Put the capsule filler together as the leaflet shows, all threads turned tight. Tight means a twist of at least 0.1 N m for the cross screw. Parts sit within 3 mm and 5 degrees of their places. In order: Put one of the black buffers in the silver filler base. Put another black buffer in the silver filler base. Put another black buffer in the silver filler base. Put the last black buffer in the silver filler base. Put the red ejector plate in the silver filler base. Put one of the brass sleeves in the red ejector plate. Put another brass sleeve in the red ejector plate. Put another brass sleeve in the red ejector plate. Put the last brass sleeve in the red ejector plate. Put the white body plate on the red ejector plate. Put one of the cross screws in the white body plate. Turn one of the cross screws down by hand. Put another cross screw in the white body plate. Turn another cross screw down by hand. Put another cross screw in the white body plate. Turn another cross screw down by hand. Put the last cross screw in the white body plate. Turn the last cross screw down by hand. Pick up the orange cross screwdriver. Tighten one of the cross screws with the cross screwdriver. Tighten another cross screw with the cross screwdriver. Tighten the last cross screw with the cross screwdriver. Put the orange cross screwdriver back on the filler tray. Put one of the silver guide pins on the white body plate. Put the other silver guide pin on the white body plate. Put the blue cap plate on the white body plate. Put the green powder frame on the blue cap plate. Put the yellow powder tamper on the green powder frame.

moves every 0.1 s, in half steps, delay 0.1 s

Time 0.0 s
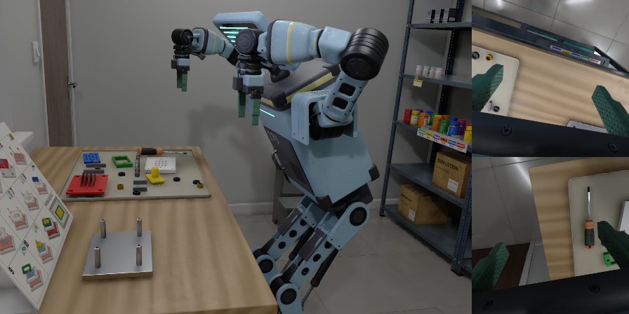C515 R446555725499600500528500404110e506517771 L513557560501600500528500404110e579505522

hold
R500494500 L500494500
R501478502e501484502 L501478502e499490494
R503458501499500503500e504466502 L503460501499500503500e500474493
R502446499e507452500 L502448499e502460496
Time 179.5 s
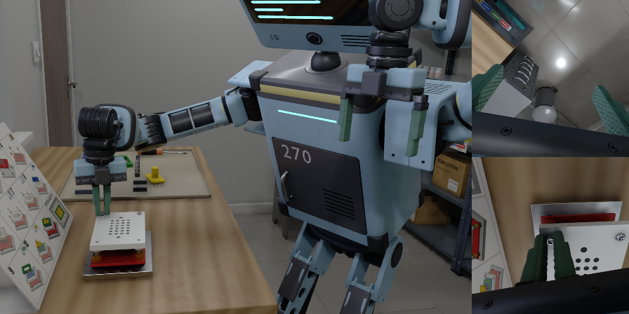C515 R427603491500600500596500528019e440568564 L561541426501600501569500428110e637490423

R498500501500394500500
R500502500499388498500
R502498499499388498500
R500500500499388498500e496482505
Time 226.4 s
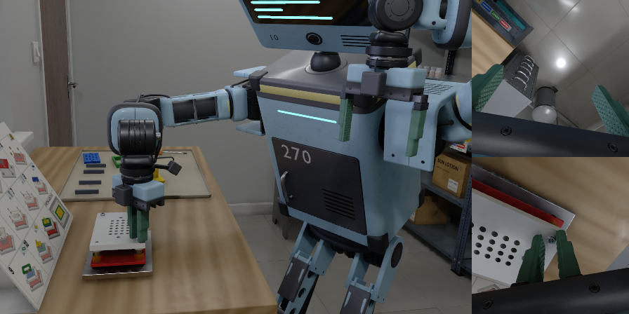C515 R454603461500600500583500445016e443552537 L561541426501600501569500428110e637490423

R500498500500394500500
R500498500500432500500
hold
hold
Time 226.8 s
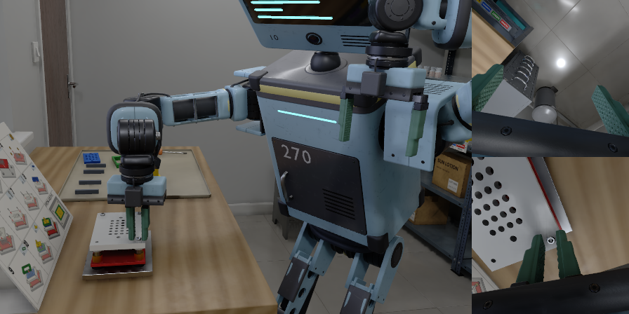C515 R454602461500600500600500502016e443551537 L561541426501600501569500428110e637490423

R500502500500500500500
hold
R500500500500508500484
R500500500500546500500
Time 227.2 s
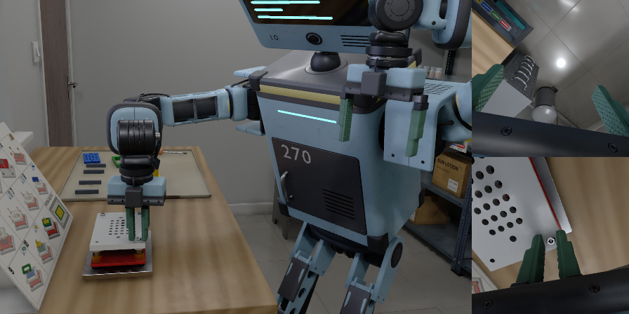C515 R454603461501600500600499502016e443551537 L561541426501600501569500428110e637490423

R500500500500588500500e500496500
R500500500501610502500
R498500501501614502500
R498500501501612502500
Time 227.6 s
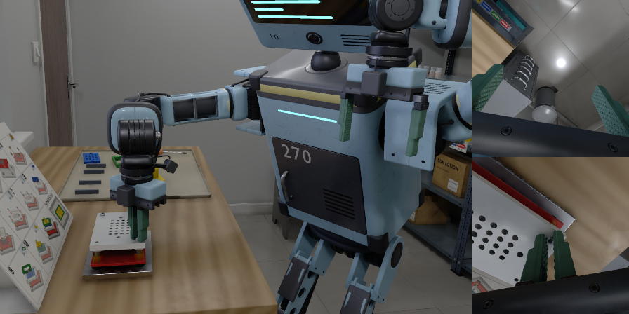C515 R454603461500600500575500433009e443551537 L561541426501600501569500428110e637490423

R498500501501612502500
R498500501501614502500
R498500501501614502500
R498500501501612502500
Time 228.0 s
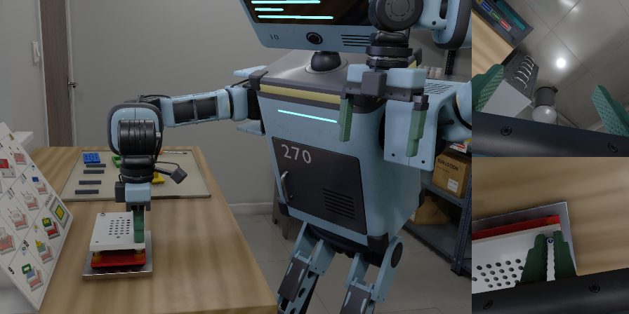C515 R455603461500600500500500400009e443552537 L561541426501600501569500428110e637490423

R498500501501612502500
R498500501502614499500
R498500501502614499500
R498500501501614502500
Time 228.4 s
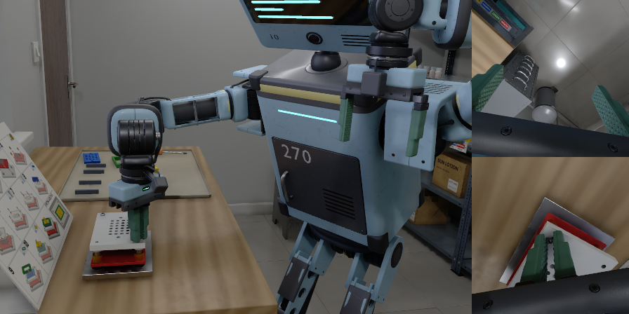C515 R454603461501600500426501433009e443554537 L561541426501600501569500428110e637490423

R499500503501612502500
R499500503503612501500
R499498503503614501500
R499498503503614501500
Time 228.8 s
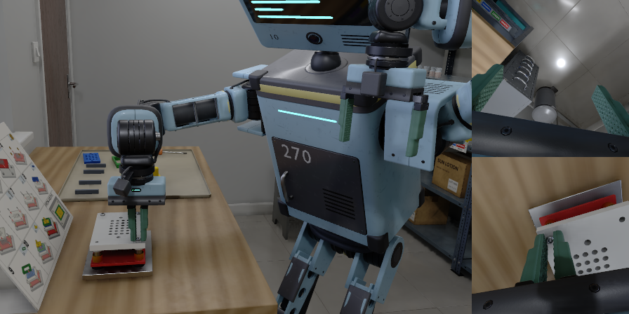C515 R454603461501600500401501510009e443556537 L561541426501600501569500428110e637490423

R499498503501612502500
R499498503501612502500
R499498503503614501500
R499498503503614501500
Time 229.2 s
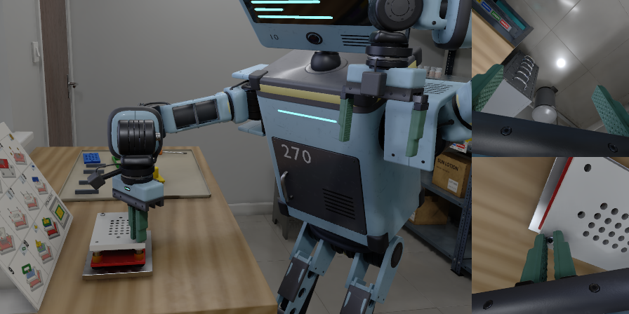C515 R454603461501600500441501581009e444558537 L561541426501600501569500428110e637490423

R501498502503612501500e502502499
R501498502501612502500
R501498502501614502500
R501498502502614499500
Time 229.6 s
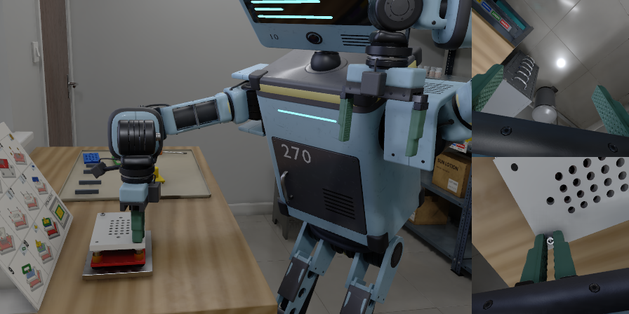C515 R454603461500600500510500600010e444559537 L561541426501600501569500428110e637490423

R501498502502612499500
R500498500503612501500
R500498500501606502511
R500498500500568500500
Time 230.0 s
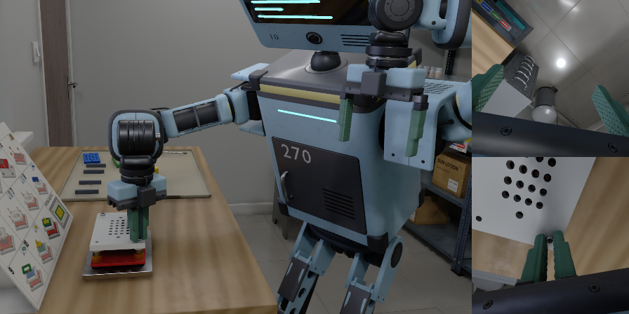C515 R454603461500600500585500552010e445562536 L561541426501600501569500428110e637490423

hold
hold
hold
hold
R501484502
